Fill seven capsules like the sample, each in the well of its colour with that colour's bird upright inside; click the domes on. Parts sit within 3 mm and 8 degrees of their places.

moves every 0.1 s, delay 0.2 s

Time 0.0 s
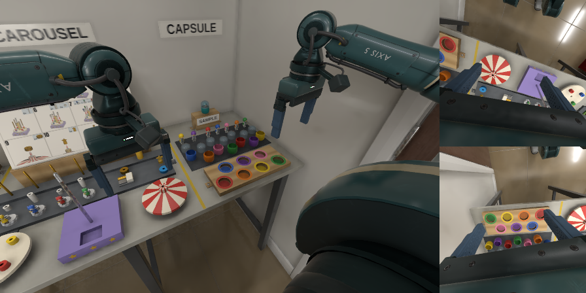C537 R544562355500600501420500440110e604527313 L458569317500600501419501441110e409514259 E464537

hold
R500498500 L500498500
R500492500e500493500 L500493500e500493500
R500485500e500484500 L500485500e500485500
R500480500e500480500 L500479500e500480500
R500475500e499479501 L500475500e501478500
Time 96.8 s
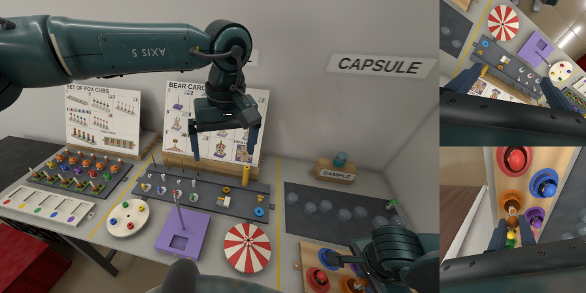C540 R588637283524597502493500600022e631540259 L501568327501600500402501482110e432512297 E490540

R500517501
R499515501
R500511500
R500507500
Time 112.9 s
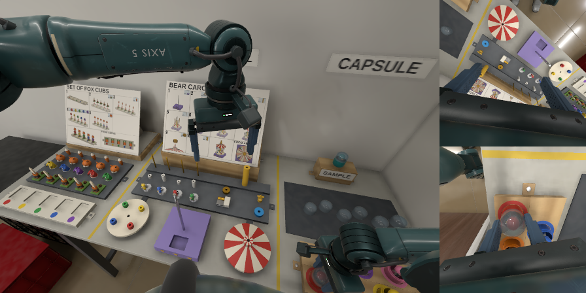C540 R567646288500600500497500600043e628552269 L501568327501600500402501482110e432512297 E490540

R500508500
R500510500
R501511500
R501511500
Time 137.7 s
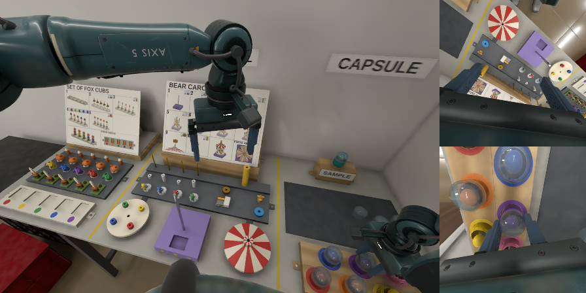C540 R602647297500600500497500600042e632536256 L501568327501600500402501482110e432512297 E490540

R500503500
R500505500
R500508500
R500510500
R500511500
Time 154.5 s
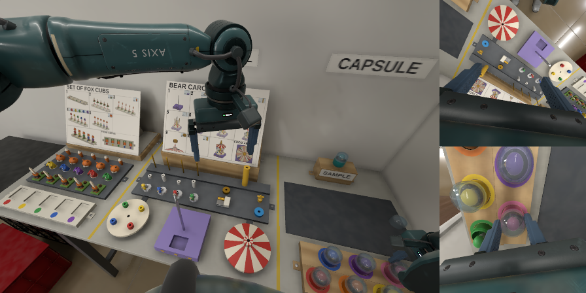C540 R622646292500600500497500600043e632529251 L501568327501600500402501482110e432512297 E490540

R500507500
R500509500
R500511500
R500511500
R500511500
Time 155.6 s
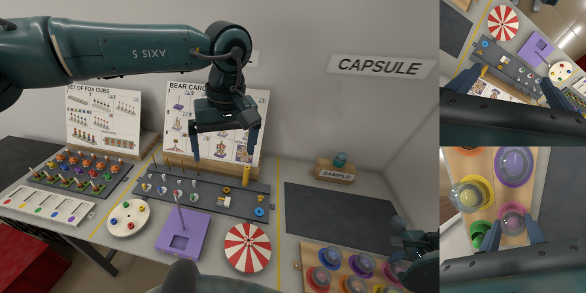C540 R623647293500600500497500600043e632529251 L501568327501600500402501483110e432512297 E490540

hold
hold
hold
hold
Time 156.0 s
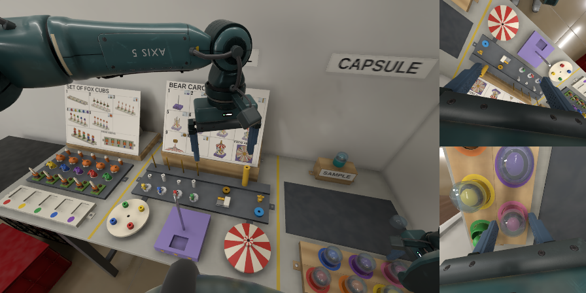C540 R622646292500600500496500600057e631529251 L501568327501600500402501482110e432512297 E490540

hold
R500492500
R501484501
R505477506
R511474512500500499500
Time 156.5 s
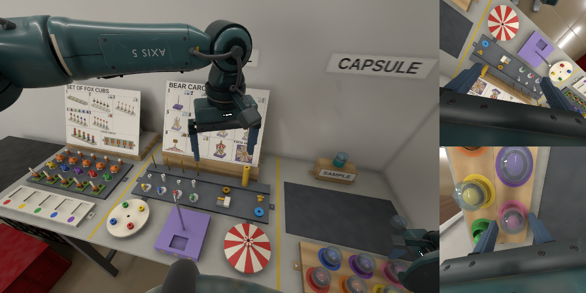C540 R622643292500600500496500600057e631527249 L501568327501600500402501482110e432512297 E490540

R519481522500500498500
R527491532500500498500
R530499536500500498500
R531503537500500497500
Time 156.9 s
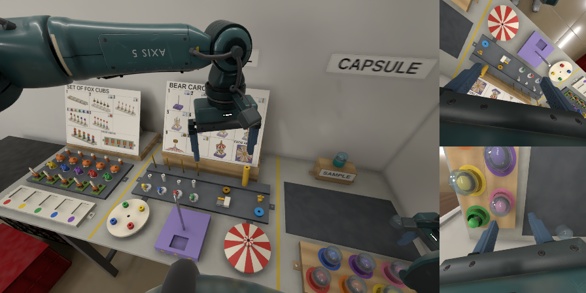C540 R631635302502600500496500600057e631527249 L501568327501600500402501482110e432512297 E490540

R530506535500500497500
R530508536501500497500
R530510535501500497500
R530511534
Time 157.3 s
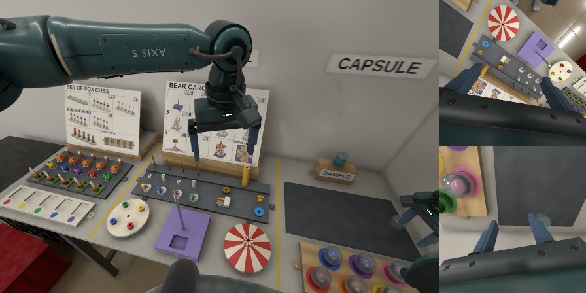C540 R644637318506600500496500600057e631537259 L501568327501600500402501483110e432512297 E490540

R525512529500500498500
R519513523500500497500
R512513514
R506513506
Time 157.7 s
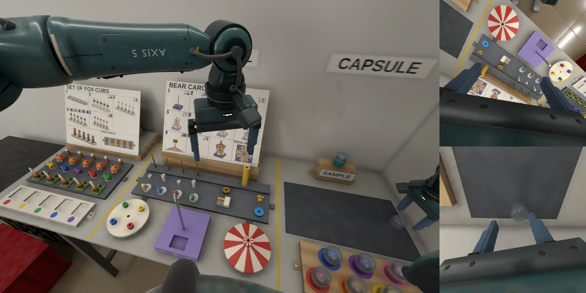C540 R655642331509600500496500600057e628550270 L501568327501600500402501482110e432512297 E490540

R502508501
hold
hold
R501506500
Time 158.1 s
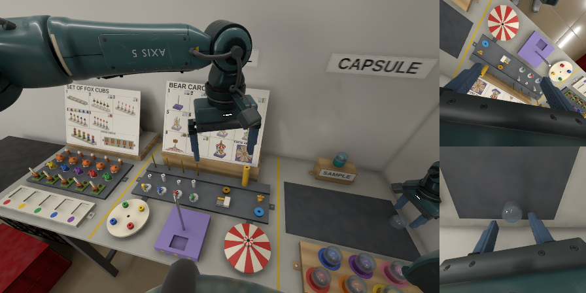C540 R657646333510599500496500600057e626553273 L501568327501600500402501482110e432512297 E490540

R501512499
R500516500
R501516500
R500515500
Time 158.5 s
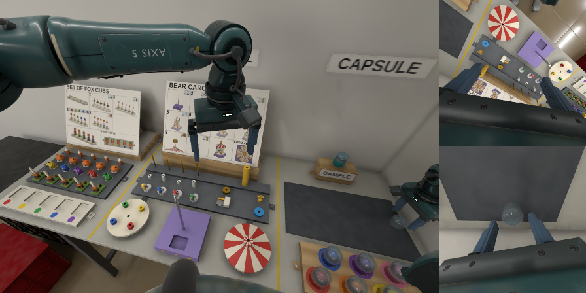C540 R657650332511599500496500600057e625555274 L501568327501600500402501482110e432512297 E490540

R500511500
R500507500e497500505
R500504500500500500476e498498504
R500502501e498500501
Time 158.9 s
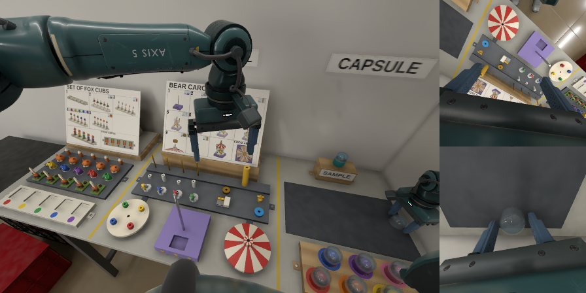C540 R657655332511599500496500600057e623558277 L501568327501600500402501482110e432512297 E490540

Re499502499
R500501500
hold
hold
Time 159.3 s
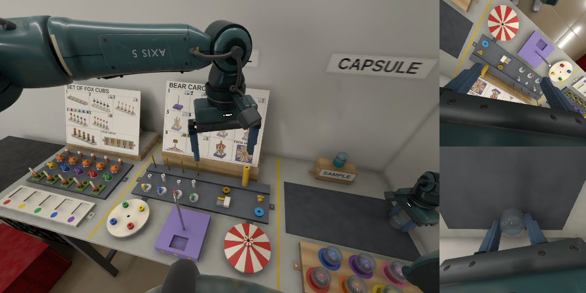C540 R657656333511599500496500600042e623559277 L501568327501600500402501482110e432512297 E490540

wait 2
R497495494
R494489487
R491486478
R486486470
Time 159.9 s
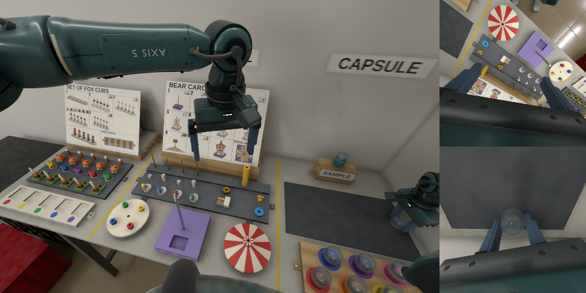C540 R656653330511599500496500600041e625555274 L501568327501600500402501482110e432512297 E490540

R482485462500500500500
R480484457
R479484456500500500500
R479485455
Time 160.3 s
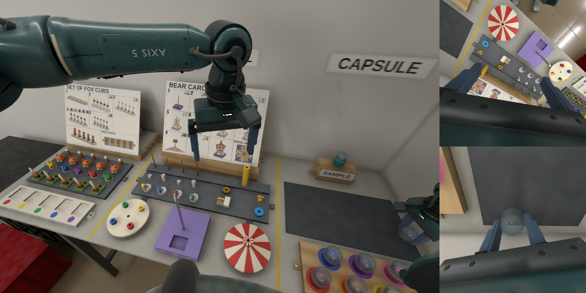C540 R648647314511599501496500600041e631540261 L501568327501600500402501482110e432512297 E490540

R479486455
R479486455
R479487455e495470477
R480489456e494475478
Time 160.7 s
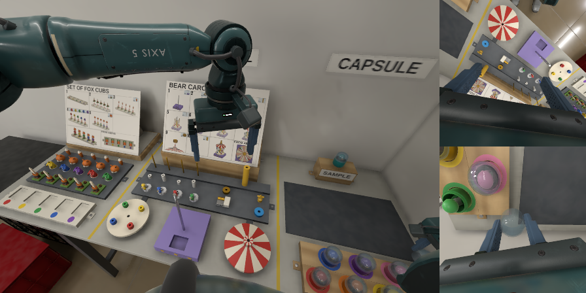C540 R639640294511599501496500600041e631524249 L501568327501600500402501482110e432512297 E490540

R482492462500500500500
R485496468
R491503480
R495508490
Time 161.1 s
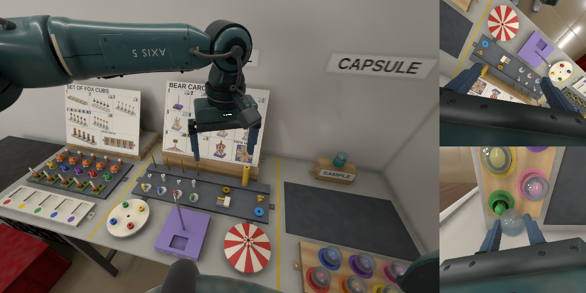C540 R631636277510599501496499600041e628515242 L501568327501600500402501482110e432512297 E490540

R498507496
hold
hold
hold
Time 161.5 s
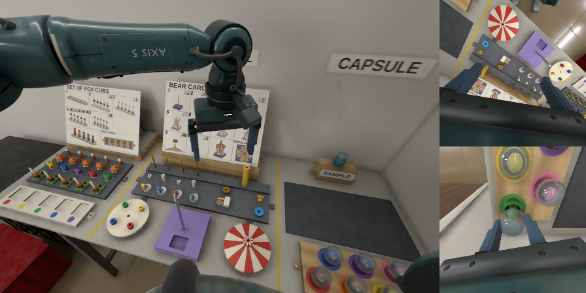C540 R629638274510600501496500600042e629516242 L501568327501600500402501483110e432512297 E490540

R500506501
R500512501500500499500
R501515500
R501514500
R500511500
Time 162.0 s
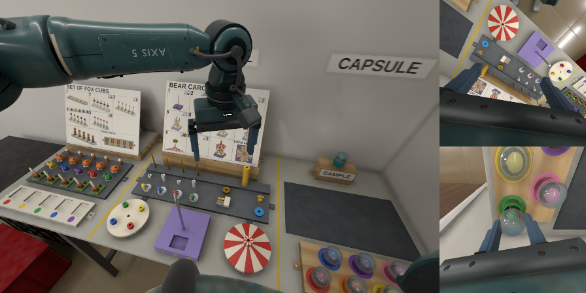C540 R629642274511599501496500600043e630519244 L501568327501600500402501482110e432512297 E490540

R500507500
R500504500
R500501500
hold
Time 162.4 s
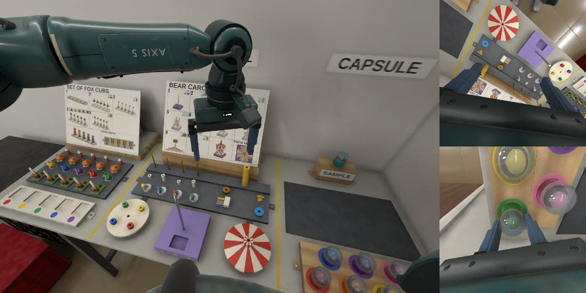C540 R629646274511599501496500600043e630522246 L501568327501600500402501482110e432512297 E490540

hold
hold
R500503500
R500506500
R501508500
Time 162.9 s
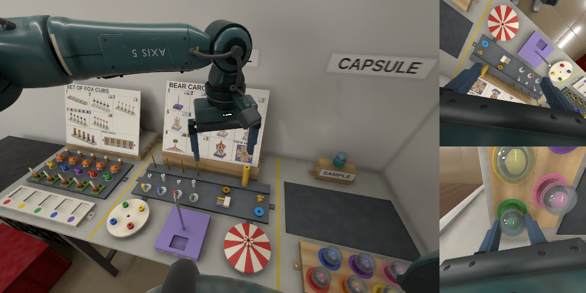C540 R629646274511599501496500600043e631522246 L501568327501600500402501482110e432512297 E490540

R501510500
R500511500
R500512500
hold
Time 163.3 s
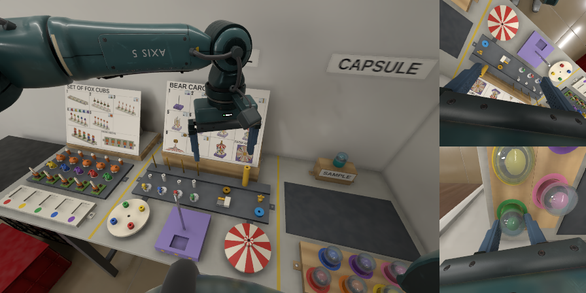C540 R630647274511599501497499600043e631523247 L502568327501600501402501482110e433512297 E490540

hold
hold
R500505500
R500500500500500501514
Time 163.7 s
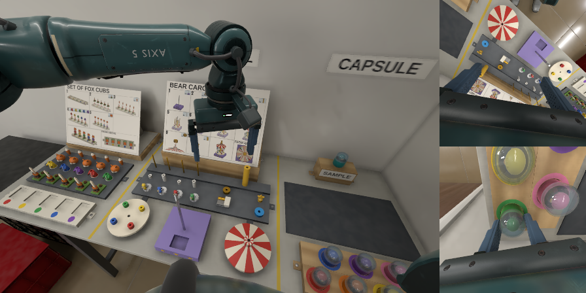C540 R630647274512599501497500600043e631523247 L502568327501600500402501483110e433512297 E490540

R500499500
R500498500
hold
hold
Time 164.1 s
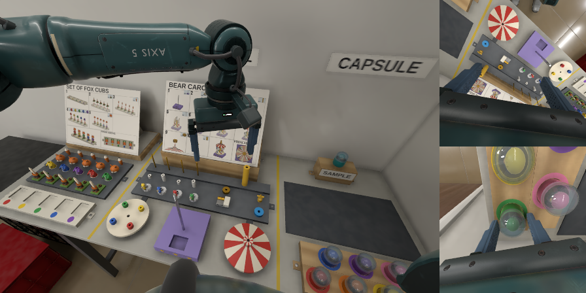C540 R629647274511599501497500600057e630522246 L501568327501600500402501482110e432512297 E490540

hold
R500494500
R499485501
R497477505
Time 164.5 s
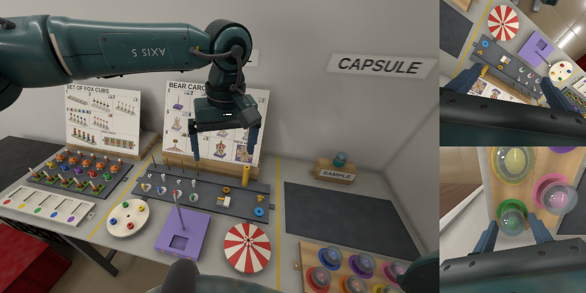C540 R629646274511599501497500600057e630521245 L501568327501600500402501482110e432512297 E490540

R495472509499500500533e495483488
R494468513e494482486
R493465516500500501500
R493464517
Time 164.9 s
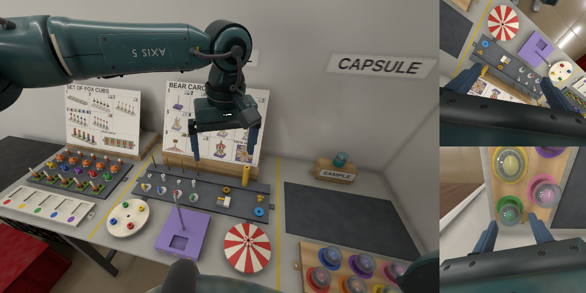C540 R628636277511599500497500600067e628514240 L501568327501600500402501482110e432512297 E490540

R492466517
R493470516
R494476513
R496485510
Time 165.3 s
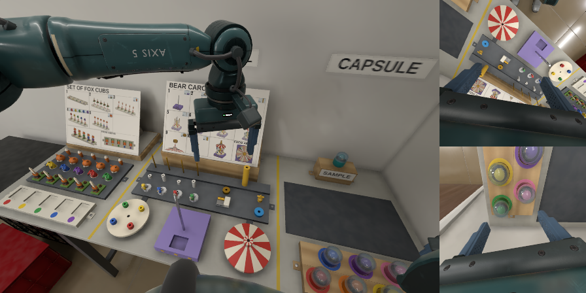C540 R625620284511599500497500600090e625507236 L501568327501600500402501482110e432512297 E490540

R498495507
R499499504
hold
hold
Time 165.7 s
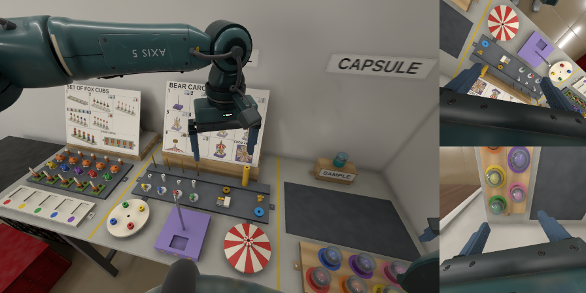C540 R623614288511599500497500600090e624507236 L501568327501600500402501483110e432512297 E490540

hold
hold
hold
hold
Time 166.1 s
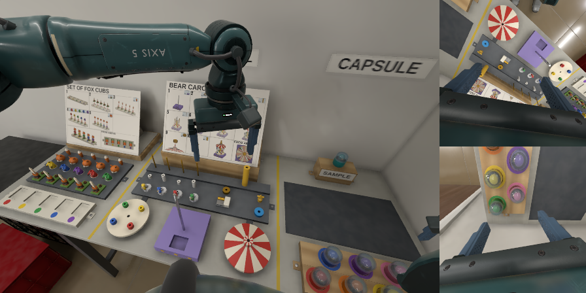C540 R623614288511599500497500600090e624507236 L501568327501600500402501482110e432512297 E490540

hold
hold
hold
hold
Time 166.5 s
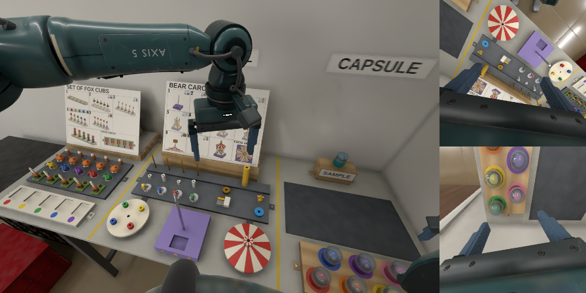C540 R623614288511599500497500600090e624507236 L501568327501600500402501482110e432512297 E490540

done
